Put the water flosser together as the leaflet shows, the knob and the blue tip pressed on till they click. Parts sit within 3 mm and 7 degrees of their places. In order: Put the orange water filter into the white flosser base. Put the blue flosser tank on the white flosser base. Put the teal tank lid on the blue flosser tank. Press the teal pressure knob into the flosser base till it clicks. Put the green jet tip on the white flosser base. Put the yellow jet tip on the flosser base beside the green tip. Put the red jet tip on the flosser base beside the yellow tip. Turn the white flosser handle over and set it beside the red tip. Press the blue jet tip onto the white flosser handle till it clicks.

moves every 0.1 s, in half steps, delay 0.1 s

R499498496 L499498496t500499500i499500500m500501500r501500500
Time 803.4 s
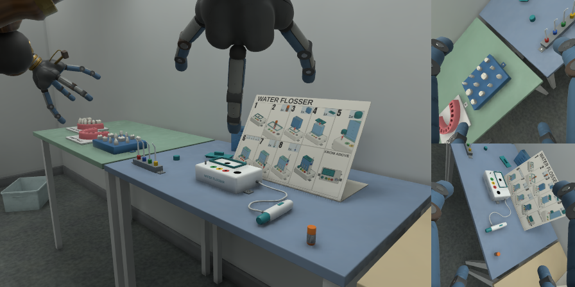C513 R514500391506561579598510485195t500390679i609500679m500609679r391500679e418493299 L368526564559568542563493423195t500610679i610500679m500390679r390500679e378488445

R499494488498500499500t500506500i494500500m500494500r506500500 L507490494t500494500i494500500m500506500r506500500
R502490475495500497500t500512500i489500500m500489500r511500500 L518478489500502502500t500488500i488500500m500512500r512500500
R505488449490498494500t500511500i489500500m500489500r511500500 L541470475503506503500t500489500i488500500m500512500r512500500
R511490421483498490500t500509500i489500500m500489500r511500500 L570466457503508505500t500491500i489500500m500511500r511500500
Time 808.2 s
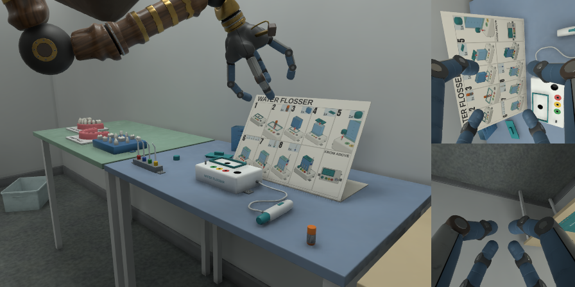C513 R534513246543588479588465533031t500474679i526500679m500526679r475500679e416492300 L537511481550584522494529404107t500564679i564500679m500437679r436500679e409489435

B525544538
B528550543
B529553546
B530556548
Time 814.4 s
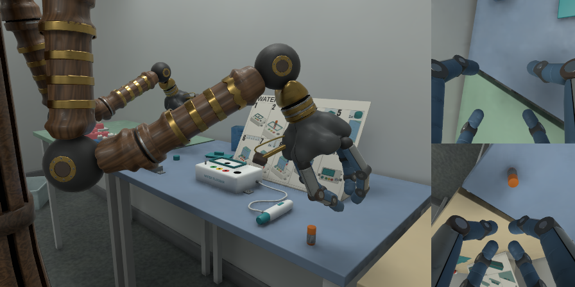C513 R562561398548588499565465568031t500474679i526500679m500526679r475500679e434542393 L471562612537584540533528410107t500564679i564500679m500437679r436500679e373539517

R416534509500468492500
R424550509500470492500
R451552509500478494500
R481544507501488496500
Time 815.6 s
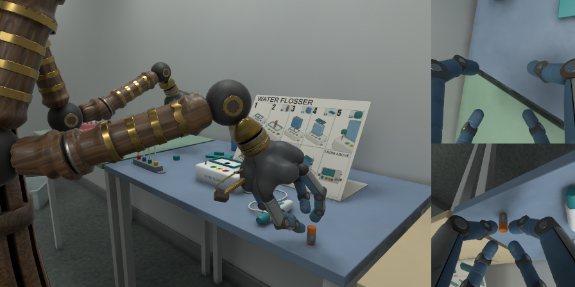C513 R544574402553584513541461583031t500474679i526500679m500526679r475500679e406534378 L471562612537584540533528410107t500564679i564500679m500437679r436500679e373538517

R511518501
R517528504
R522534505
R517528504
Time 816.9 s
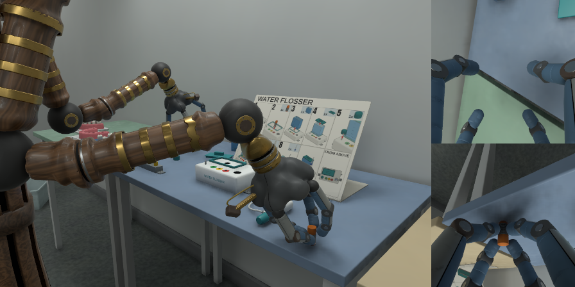C513 R550582403553584513541461583019t500481679i519500680m500520679r481500680e410536380 L471562612537584540533528410107t500564679i564500679m500437679r436500679e373538517

Rt500506495i489500492m500490493r512500492
Rt500509495i486500492m500487492r515500492
Rt500508496
Rt500507496m500490494r513500493
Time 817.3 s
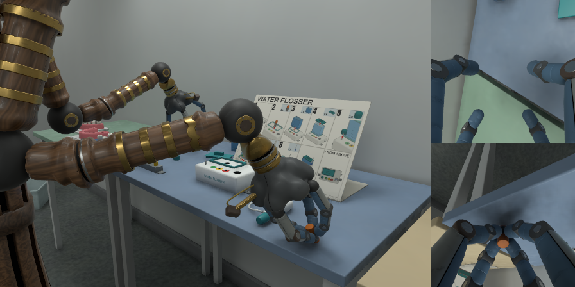C513 R550582403553584513541461583013t500483677i516500678m500516677r484500678e410536380 L471562612537584540533528410107t500564679i564500679m500437679r436500679e373538517

hold
hold
R497484505 L506488499498500499500
R494468516499496502500 L518478497491502498500
R483456546495490505500 L538468496483504496500
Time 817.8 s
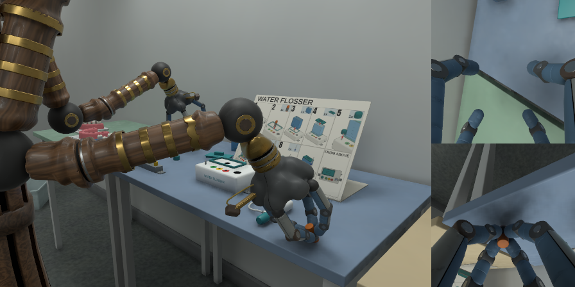C513 R550581403553584513541461583013t500484677i516500678m500516677r484500677e410536380 L471561612537584539533527410107t500564679i564500679m500437679r436500679e374538518

R471454573491486506500 L561464495474504494500
R466458593490484509500 L577466495467506494500
R462464603490482511500 L585470493463508491500
R459470607490480511500 L589474492460506490500
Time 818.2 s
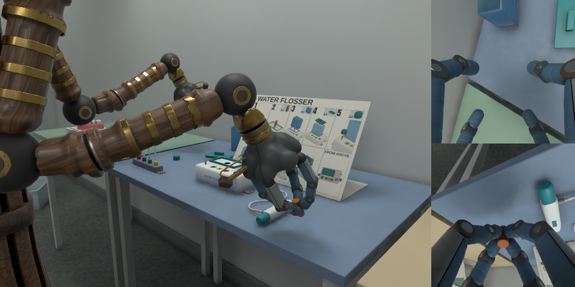C513 R544572418548587513534468588013t500484677i516500678m500516677r484500677e414537380 L484555611541588522531509405108t500564679i564500679m500437679r436500679e382532532

R459474607490478511500 L589478492461506492500
R459480607491478513500 L589486492463508491500
R459482607493478512500 L588492490464508489500
R459484607493478512500 L578500490468506490500
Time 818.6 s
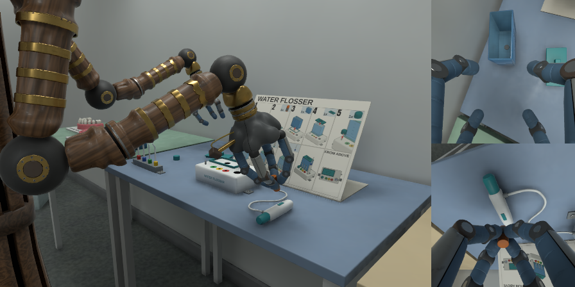C513 R536567438540591513524476594013t500484677i516500678m500516677r484500677e423540384 L502551609546589497527483405108t500564679i564500679m500436679r436500679e396520547

R459488607493478512500 L563506490473504492500
R458490610493476512500 L543512491484502496500
R458492610495476512500 L523514492495500497500
R458494608495478512500 L507508494
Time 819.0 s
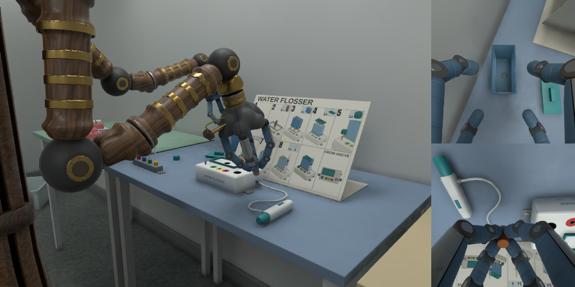C513 R526564465529595512507485599013t500484677i516500678m500516677r484500677e435542394 L519552606550583475521460411108t500564679i564500679m500436679r436500679e407509554

R459494606497478511500 L499500496500500498500
R459498606497476511500 L498500499
R461502605497476511500
R466504593499480511500i487500493m500491495
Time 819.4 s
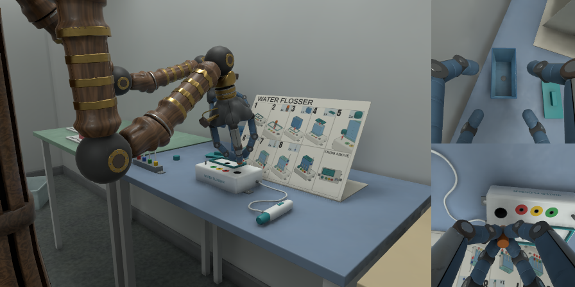C513 R516564489518597512491489599013t500484677i516500678m500516677r484500677e445542408 L520553606551582475521459411108t500564679i564500679m500436679r436500679e407509554

R471506573500484508500
R482512544501490506500
R490514519
R495510503500498502500
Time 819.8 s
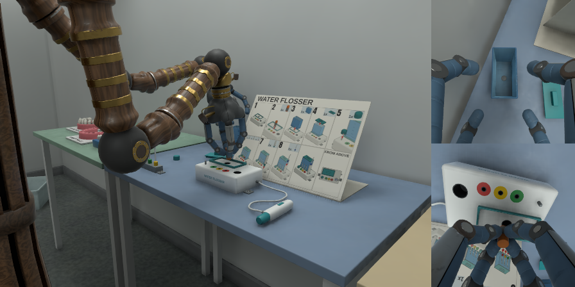C513 R510566506511599512480490597013t500484677i516500678m500516677r484500677e451541419 L520554606551582475521459411108t500564679i564500679m500436679r436500679e407510554

hold
hold
R501498498
hold
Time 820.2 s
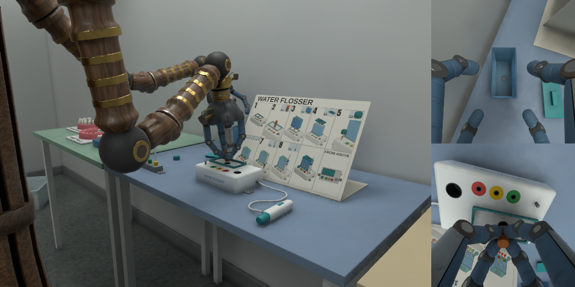C513 R509567507510599512479490597013t500484677i516500678m500516677r484500677e451541419 L520553606551582475521459411108t500564679i564500679m500436679r436500679e407510554

hold
L500496498
R501498498 L499496496
L499496496
hold
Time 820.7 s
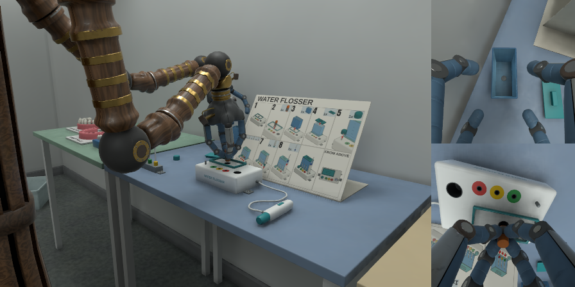C513 R510567507510599513479490597013t500484677i516500678m500516677r484500677e451541419 L520553606551582475521459411108t500564679i564500679m500436679r436500679e407509554

hold
R498500499499500502500 L500498498
R498504499495502505500
R498504500495502505500
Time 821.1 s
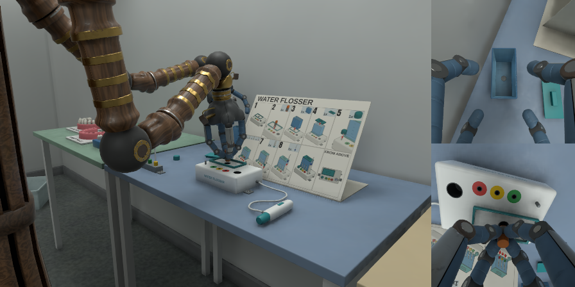C513 R510567507509599512479490597013t500484677i516500678m500516677r484500677e451541419 L521553606551582475521459411108t500564679i564500679m500436679r436500679e407509554

R498502499497500503500
R498502499
R500506498m500492496r513500493
R500510498
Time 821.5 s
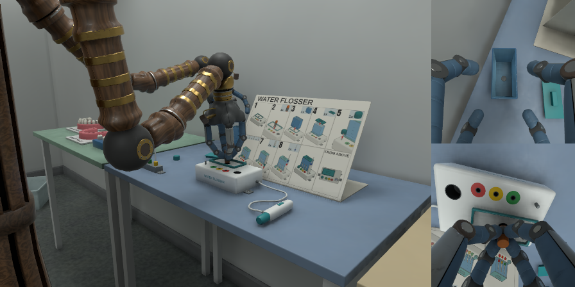C513 R509568507507599509480492598013t500484677i516500678m500516677r484500677e452541421 L521553606551582475521459411108t500564679i564500679m500436679r436500679e408509554

R499510496
R498510499
R500510498
R500510498
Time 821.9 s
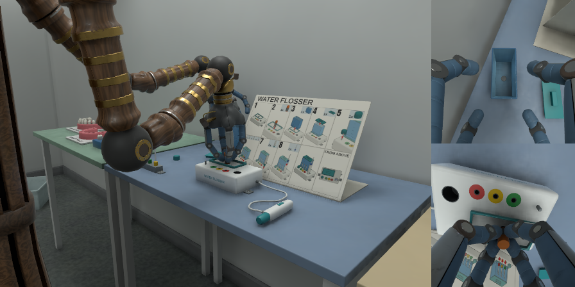C513 R509571507507599509480492598013t500484677i516500678m500517677r484500677e452541420 L521553606551582475521459411108t500564679i564500679m500436679r436500679e408509554

R500508498
hold
hold
hold
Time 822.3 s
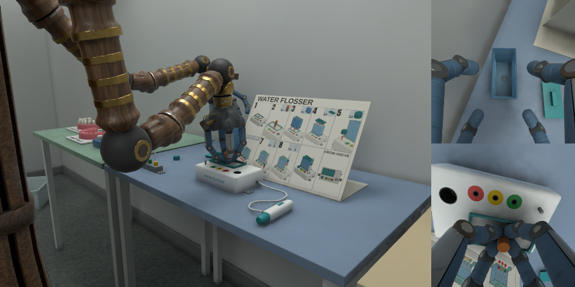C513 R509572507507599509480492598013t500484677i516500678m500517677r484500678e451541419 L521553606551582475521459411108t500564679i564500679m500436679r436500679e408509554

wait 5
Rt500504498i490500495m500494497r510500495
Rt500501499i497500498m500498499r503500498
Rt500499500i501500500m500501500r499500500
Rt500499500i501500500m500501500r499500500
Rt500498500i502500500m500502500r498500500
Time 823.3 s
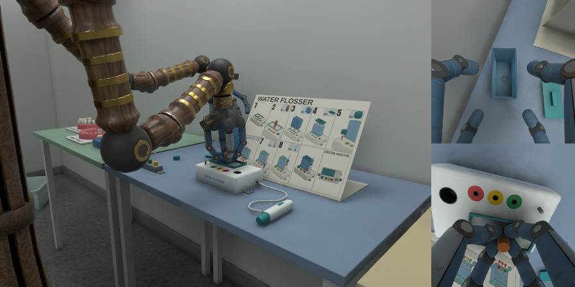C513 R509572507507599509480492598014t500483677i517500678m500517678r483500678e451541419 L521553606551582475521459411108t500564679i564500679m500436679r436500679e408509554

Rt500498500i503500500m500502500r498500500
Rt500498500
Rt500499500
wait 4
Re512500499
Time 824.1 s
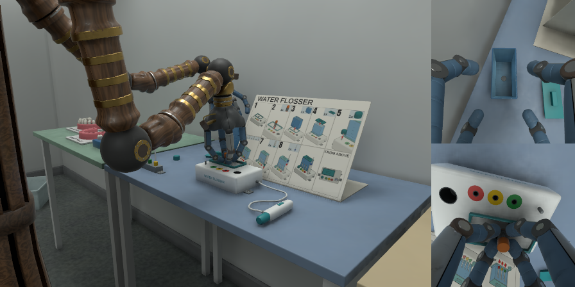C513 R510572507507599509480492598019t500481677i520500677m500520678r480500678e451541419 L521553606551582475521459411108t500564679i564500679m500436679r436500679e408509554

hold
hold
Re512498497
hold
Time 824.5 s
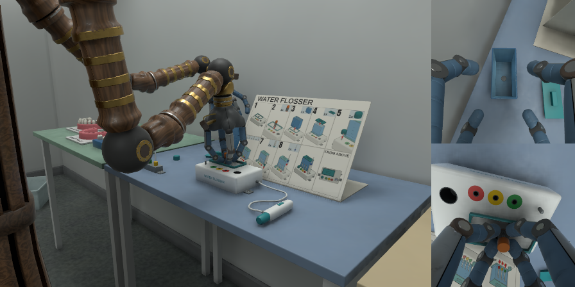C513 R509572507507599509480492598020t500481677i520500677m500520678r480500678e452541419 L521553606551582475521459411108t500564679i564500679m500436679r436500679e408510554

hold
Ri501500500r499500500e512500499
hold
Ri502500501
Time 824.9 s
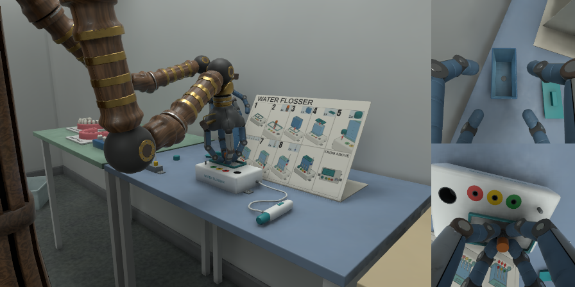C513 R509572507507599509480492598020t500481677i520500677m500520678r480500678e454541418 L521553606551582475521459411108t500564679i564500679m500436679r436500679e408509554

Re512498497
hold
Re514498497
hold
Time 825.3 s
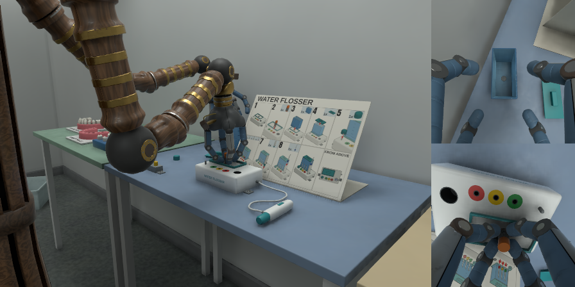C513 R510572507507599509480492598020t500481677i521500678m500520678r480500678e455541417 L521553606551582475521459411108t500564679i564500679m500436679r436500679e408509554

Re515498496
Ri501499500
Re515498496
hold
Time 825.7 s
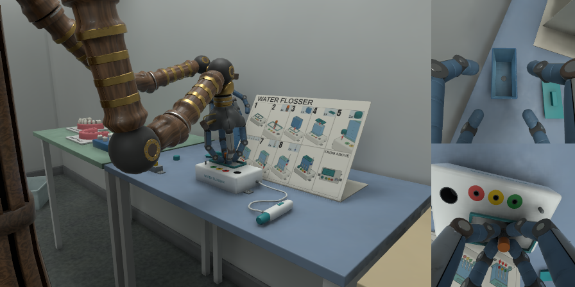C513 R509572507507599509480492598020t500481677i520500677m500520678r480500678e457541416 L521553606551582475521459411108t500564679i564500679m500436679r436500679e407509554

Re519498495
hold
Ri502500501e521498493
R498500499e525496492
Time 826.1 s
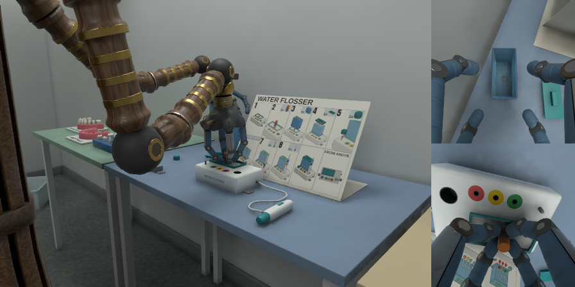C513 R510572507507599509480492598020t500481677i520500677m500520678r480500678e459541415 L521553606551582475521459411108t500564679i564500679m500436679r436500679e407509554

Re527496491
Re527496491
Re529496491
Re530494488
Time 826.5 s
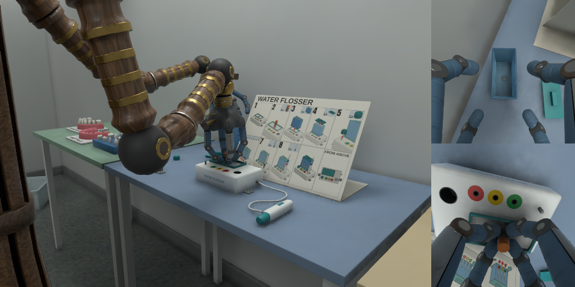C513 R510572507507599509480492598020t500481677i520500677m500520678r480500678e463540413 L521553606551582475521459411108t500564679i564500679m500436679r436500679e407510554

Ri502499502e532492488
Re536492487
Ri503499502e540492486
Re542490485
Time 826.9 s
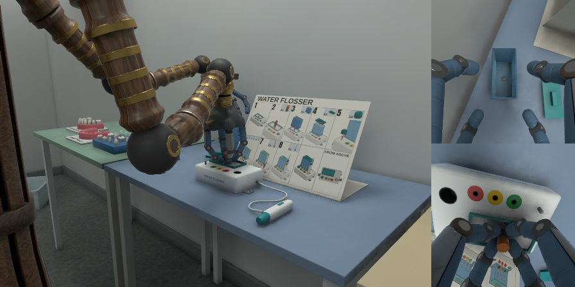C513 R509572507507599509480492598020t500481677i520500678m500520678r480500678e468539410 L521553606551582475521459411108t500564679i564500679m500436679r436500679e408509554

Re544486485
Re547484484
Re549484483
Ri504499501e552482485
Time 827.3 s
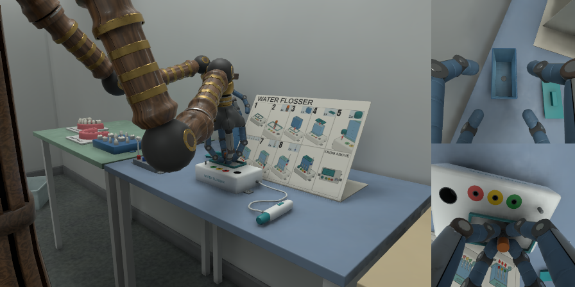C513 R509572507507599509480492598020t500481677i520500678m500520678r480500678e477537406 L521553606551582475521459411108t500564679i564500679m500436679r436500679e408509554

Re552478485
Re552476485
Ri504499502e552476487
Re553474488
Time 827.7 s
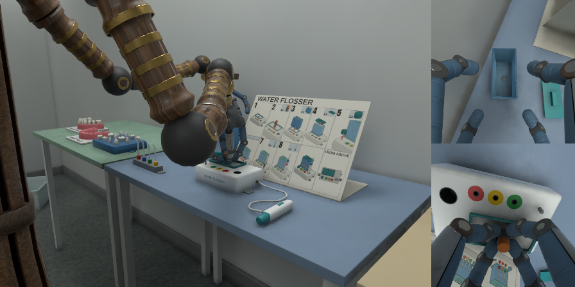C513 R510572507507599509480492598019t500481677i520500677m500520678r480500678e487533402 L521553606551582475521459411108t500564679i564500679m500436679r436500679e407509554

Re553472488
Ri505499502e553470490
Re552468493
Ri505498502e552466495
